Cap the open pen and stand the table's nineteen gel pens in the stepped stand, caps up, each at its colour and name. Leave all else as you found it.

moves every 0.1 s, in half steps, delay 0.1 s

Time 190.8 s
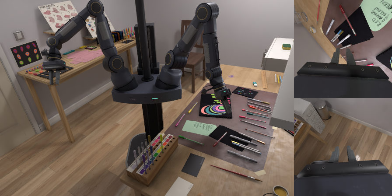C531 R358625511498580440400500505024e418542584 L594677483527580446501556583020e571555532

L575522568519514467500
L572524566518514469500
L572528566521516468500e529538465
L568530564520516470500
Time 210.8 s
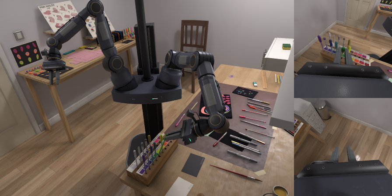C531 R358625511498580440400500505024e418542584 L506663428413544523526500597010e555600484

L507510499
L502506501
L496504503500500496500
L488500505496500487500
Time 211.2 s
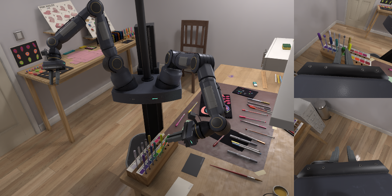C531 R358625511498580440400500505024e418542584 L507665427413543523526500597010e555602483

L480498508493500478500
L470500509491500473500
L468504510493500469500
L468508510491500469500
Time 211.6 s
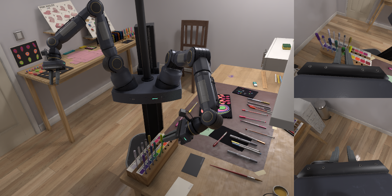C531 R358625511497580440400500505024e418542584 L502665429421557521526500597010e551594484

L472514510493500474500
L480518508494500481500
L491518504497500489500
L496514503
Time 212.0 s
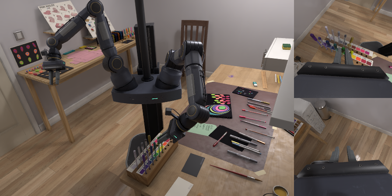C531 R358625511498580440400500505024e418542584 L497668430431570518525500597010e543587486

L499508502e490506497
hold
hold
hold
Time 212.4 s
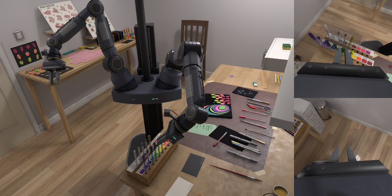C531 R358625511498580440400500505024e418543584 L497670430432572518525500597010e542587486

L501500503500500500510
L501500503500500500508
hold
hold
L504496500
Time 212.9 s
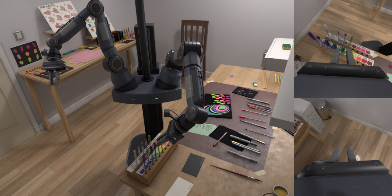C531 R358625511498580440400500505024e419543584 L497670430433572518525500597020e541587486

L526482498497500496500
L553468498494502490500
L581466508490504479500
L602476521488506471500
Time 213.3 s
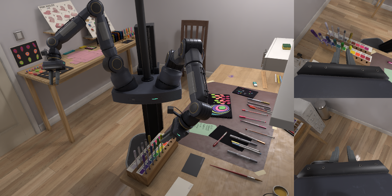C531 R358625511498580440400500505024e419543584 L504666430436575517526501596018e543584488

L610494536483508467503
L605510545483508467500e506442541
L607516551484508465500
L604518551484508465500
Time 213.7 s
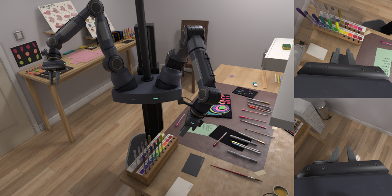C531 R358625511497580440400500505024e418543584 L526666437456589510532505595021e546572496

L608522553483508464500
L607520555483508464500
L605520554484508465500
L606520552484508465500e500472536
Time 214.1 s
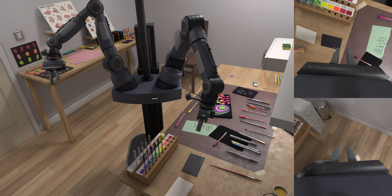C531 R358625511498580440400500505024e418542584 L548670448481598500539507592021e548563505

L604518551484508465500
L603518553483506464500
L603520553483506464500
L602522551484508465500
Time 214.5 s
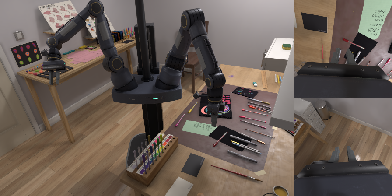C531 R358625511498580440400500505024e418543584 L570675459505599488545508589021e549557513

L604528551484508465500
L602530551484506465500
L600536550483506464500
L598540546482508466500
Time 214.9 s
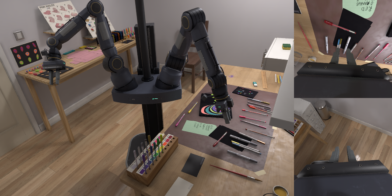C531 R358625511498580440400500505024e418543584 L591681469529593477552505585021e550557513

L598546546482508466500e515560436
L593546541483506467500e522576431
L588548539485506468500e527592426
L575546534486506470500e531596435
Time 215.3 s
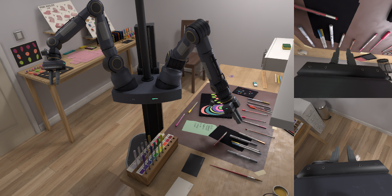C531 R358625511498580440400500505024e418543584 L611691478548580464557502582021e552569501

L559538526489504478500
L542528519493502487500
L522512509
hold
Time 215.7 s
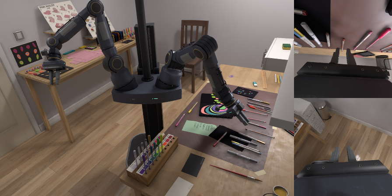C531 R358625511498580440400500505024e418543584 L622698483557571458559500580021e559585491

hold
L499498502
L502500501500500500493
L505512496
L507524490
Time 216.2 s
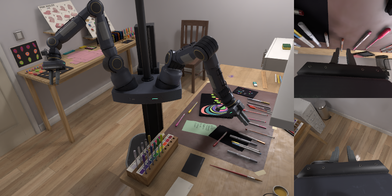C531 R358625511497580440400500505024e418543584 L623698483557571458559500580021e560586491

L510532489
L508532493
L504528497
L500520500
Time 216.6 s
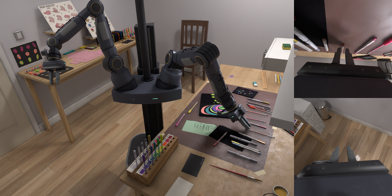C531 R358625511497580440400500505024e418543584 L624705481557571458559500580014e561593488

L499510502
hold
hold
L501498503498500499486
hold
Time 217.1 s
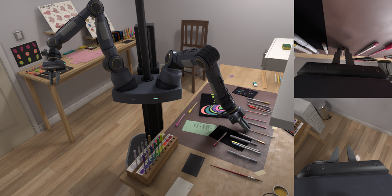C531 R358625511497580440400500505024e418543584 L624707481557571458559500580014e561596487

hold
hold
hold
hold
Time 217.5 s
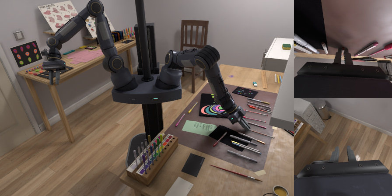C531 R358625511497580440400500505024e418543584 L624707481557570458559500580008e561596487

hold
L499488502
L499478502
L499460502
L499454502
L499466502
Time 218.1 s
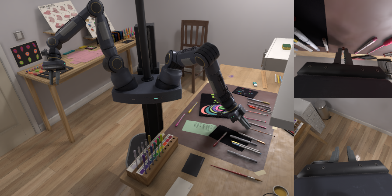C531 R358625511497580440400500505024e418543584 L624703481557570458559500580008e561592488

L501486503
hold
hold
hold
L486480497502496510500e503460524
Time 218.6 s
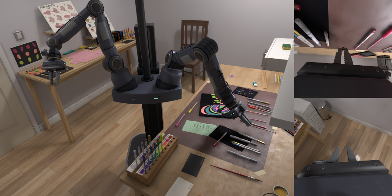C531 R358625511497580440400500505024e418543584 L624699481557570458559500580008e560588490

L470460493503492520500e504422549
L457444491503490529500
L451438490502488535500
L446434490504486536500
